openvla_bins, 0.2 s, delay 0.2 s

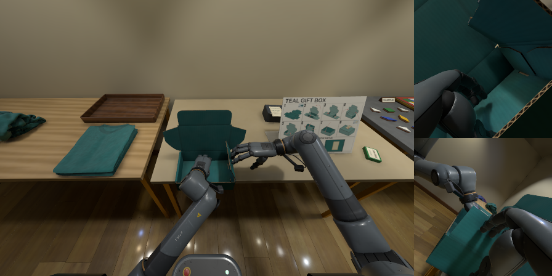R 155 107 582, -49 60 64, -87 -37 -31, 86, tips 17 -5 124, 28 96 125, 6 99 125, -17 99 121. L -4 153 655, 4 48 88, -15 87 -47, 58, tips 16 -9 124, 27 -84 125, 6 -84 125, -16 -84 121. Base. Head 0 45. Camera 1380, 0 -71 -70

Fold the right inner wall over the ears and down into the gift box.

119 129 129 127 132 127 88 129 144 125 127 118 127 128 122 128 128 126 128 128 128 128 128 128 128 115 128 128 128 128 128 128 128 128 128 128 128 128 128 128 128 128 128
